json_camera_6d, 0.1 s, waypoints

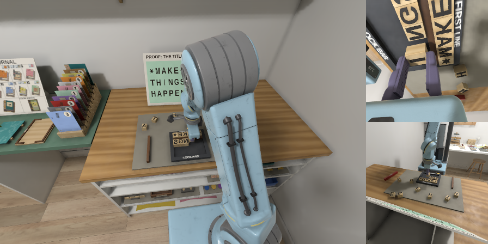R 38 52 703, 0 68 73, -11 -72 68, 29. Camera 620, 0 -69 -72
{"arm": {"position": [0.038, 0.052, 0.703], "rotation": [-0.993, 0.082, -0.079, -0.114, -0.725, 0.679], "gripper": 0.029}}

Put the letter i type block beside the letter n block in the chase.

{"arm": {"position": [0.038, 0.056, 0.707], "rotation": [-0.993, 0.082, -0.079, -0.114, -0.725, 0.680], "gripper": 0.000}}
